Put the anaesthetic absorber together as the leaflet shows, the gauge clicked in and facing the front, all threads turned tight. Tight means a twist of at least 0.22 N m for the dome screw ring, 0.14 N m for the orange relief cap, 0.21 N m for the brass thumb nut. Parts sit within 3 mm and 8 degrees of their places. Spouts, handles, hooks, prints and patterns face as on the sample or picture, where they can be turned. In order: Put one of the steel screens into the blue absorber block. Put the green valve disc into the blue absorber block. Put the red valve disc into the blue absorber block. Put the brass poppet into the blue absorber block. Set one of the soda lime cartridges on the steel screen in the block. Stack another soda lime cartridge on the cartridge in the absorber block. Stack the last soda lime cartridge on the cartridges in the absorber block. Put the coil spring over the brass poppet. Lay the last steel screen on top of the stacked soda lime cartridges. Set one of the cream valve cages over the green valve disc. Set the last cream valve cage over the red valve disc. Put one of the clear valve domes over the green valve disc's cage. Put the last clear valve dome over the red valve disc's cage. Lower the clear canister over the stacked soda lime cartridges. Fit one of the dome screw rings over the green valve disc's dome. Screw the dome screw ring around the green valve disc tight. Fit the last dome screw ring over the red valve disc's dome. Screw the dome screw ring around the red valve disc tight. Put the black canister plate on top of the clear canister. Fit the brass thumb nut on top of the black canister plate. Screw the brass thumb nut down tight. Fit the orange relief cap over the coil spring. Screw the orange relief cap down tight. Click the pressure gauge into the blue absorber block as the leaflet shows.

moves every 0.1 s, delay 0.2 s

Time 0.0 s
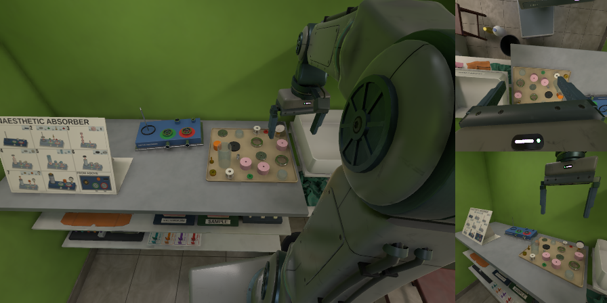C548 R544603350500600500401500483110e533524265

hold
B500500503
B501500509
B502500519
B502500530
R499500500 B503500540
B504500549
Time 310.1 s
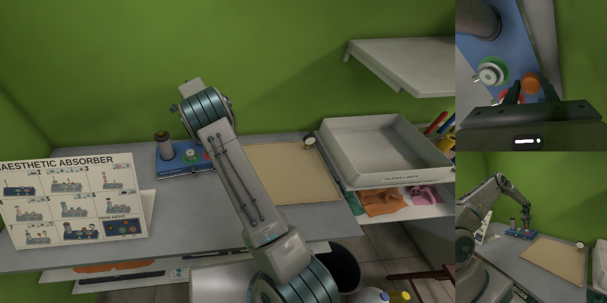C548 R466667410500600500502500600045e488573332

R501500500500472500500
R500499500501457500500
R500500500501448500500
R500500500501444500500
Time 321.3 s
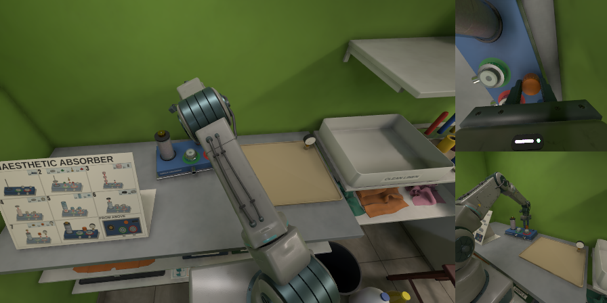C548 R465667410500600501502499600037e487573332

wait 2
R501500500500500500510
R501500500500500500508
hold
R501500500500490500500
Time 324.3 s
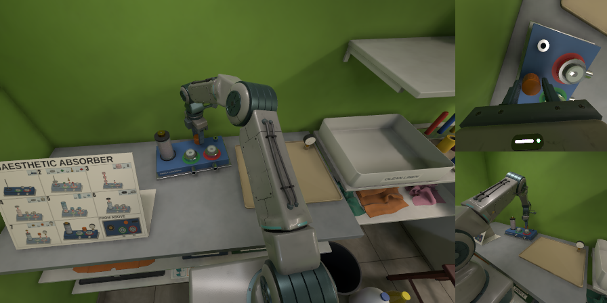C548 R466667410500600500560500420045e513575344

R500500500500500500460
R500500500500500500460
R500500499500500500490
R500500499500500500490
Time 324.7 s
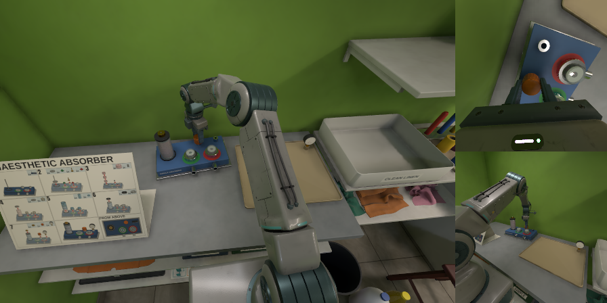C548 R466667411500600500561500420037e512575344

R500500499500510500490
R500500499500524500500
R500500500500539500500
R500500500500548500500
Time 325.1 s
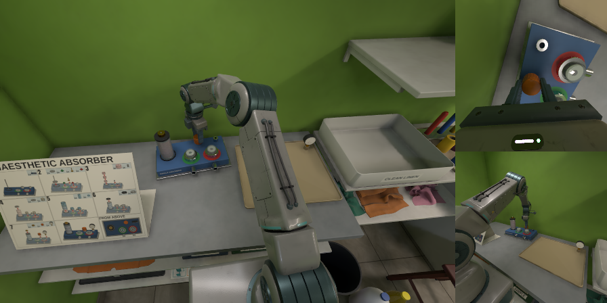C548 R466667410500600500553500415037e512575344

R500500500500553500500
R499500500500555500500
R499500501500555500500
R499500501500555501500
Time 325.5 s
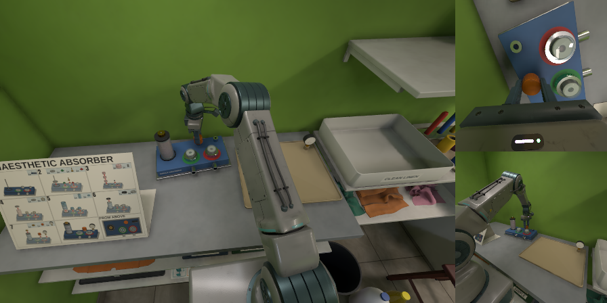C548 R466667410500600500488500401037e508573342

R499500501500555501500
R500501502500555500500
R500501502499555500500
R500501502499555501500
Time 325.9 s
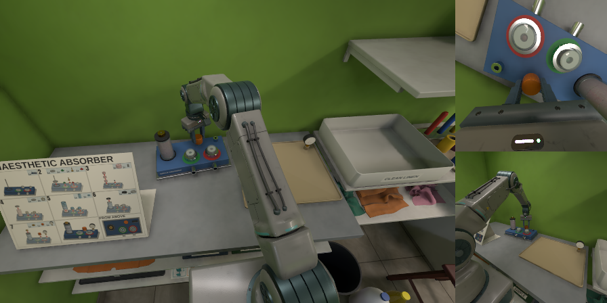C548 R466667410500600500422500437037e503572339

R500501502500555501500
R500501502500555500500
R501501502500555500500
R501501502500555500500
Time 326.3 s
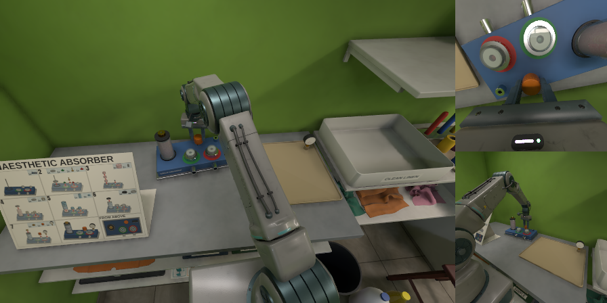C548 R466667410500600500400500510037e498572337

R501501502500555500500
R502501502500555500500
R502501502500551500500
R502501501500544500500
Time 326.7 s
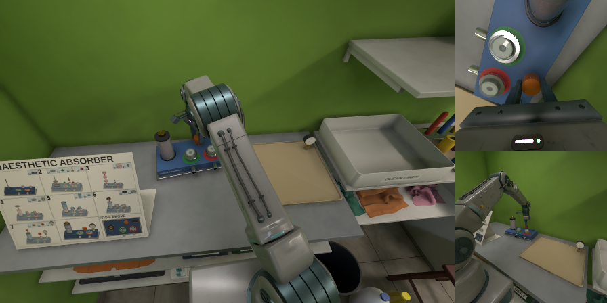C548 R465667410500600500436500577037e493572334

R502501501500536500500
R503501501499530500500
R503501501499521500500
hold
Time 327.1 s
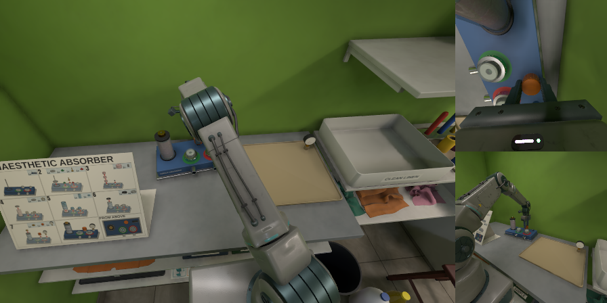C548 R465667410500600500488499599037e489573332

hold
R501501500500501499525
hold
hold
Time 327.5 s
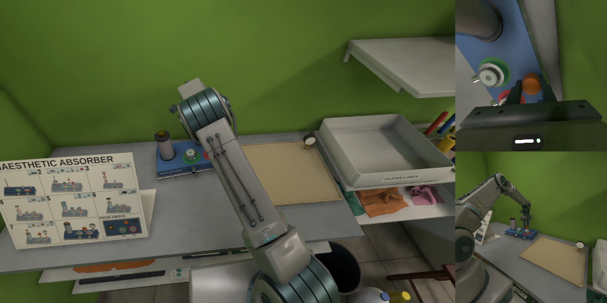C548 R466668410499600500501500600037e488574332

hold
hold
R500494500
R501485500
R510477500501498500500
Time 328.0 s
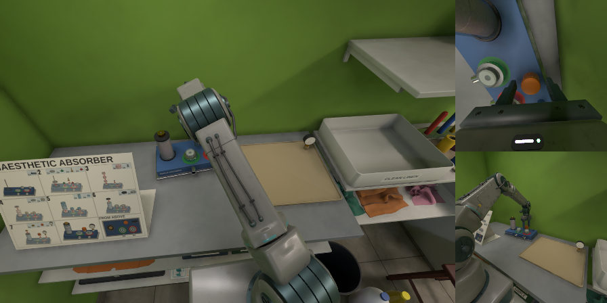C548 R466668410500600500502500600062e487574332

R525476500500495500500
R539480501500490500500
R545486502500485500500
R545490501500481500500
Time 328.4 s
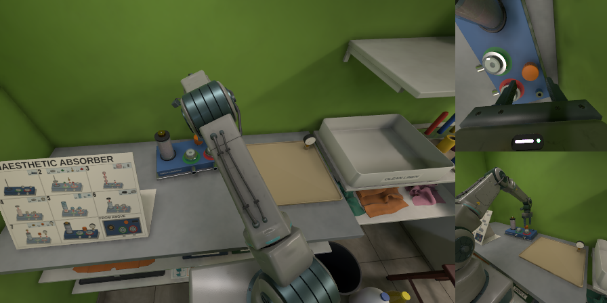C548 R472659411500600500497500600062e490569331

R545493500500480500500
R546495501500481500500
R546497501500481500500
R546497501500480500500
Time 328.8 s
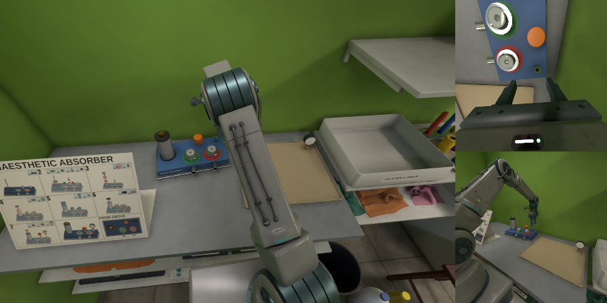C548 R491655411500600500471500596062e500562331

R546498501500480500500
R546498501500481500500
R545498501500481500500
R545499501500481500500
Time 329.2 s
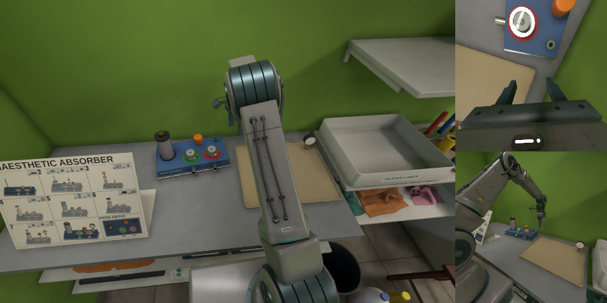C548 R509654412500600500446500584062e511558332

R546499501500480500500
R546500500500480499500
R546500501501480500500
R546500501501481500500
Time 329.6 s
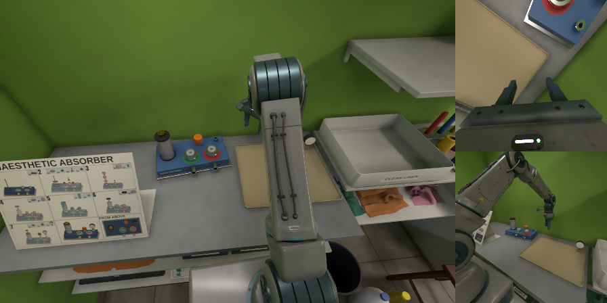C548 R528654413500600500425500566062e522557333

R546500501500481500500
R545501501500481499500
R545502501500480500500
R546502501500480500500
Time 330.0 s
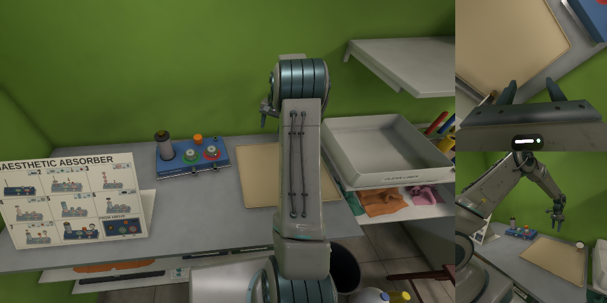C548 R547654414500600500410500543062e533557334

R547503501500481500500
R546503501500481500500
R545503501501481500500
R546504501501481499500
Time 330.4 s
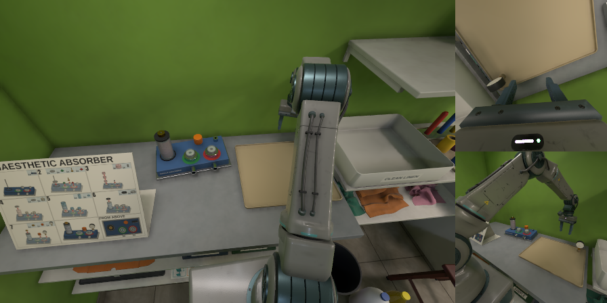C548 R565655414499600500401500517062e544560336

R547505500500483499500
R541508500500488500500
R532509501
R518507500500498500500
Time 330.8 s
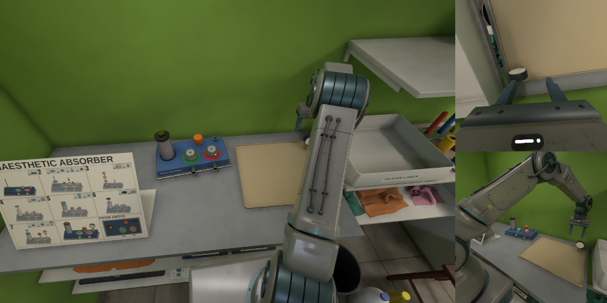C548 R584657415500600500400500492062e556565337

hold
hold
R500500500
hold
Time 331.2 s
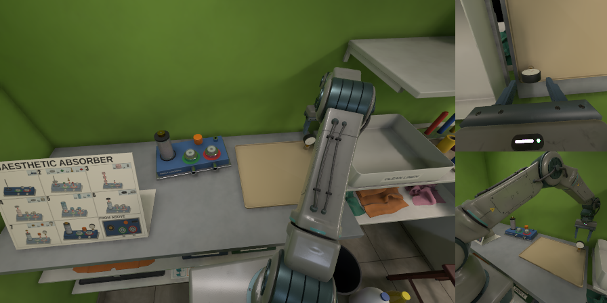C548 R591659415500600500401500488062e561569338

R500502501
R500508500
R500515500
R501522499
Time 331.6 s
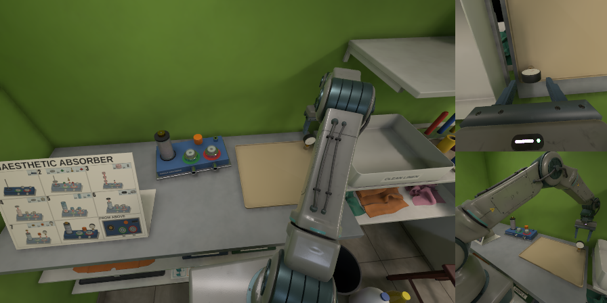C548 R591660415500600500401500489062e561569339

R500524500
R500523500
R500519500
R500511499
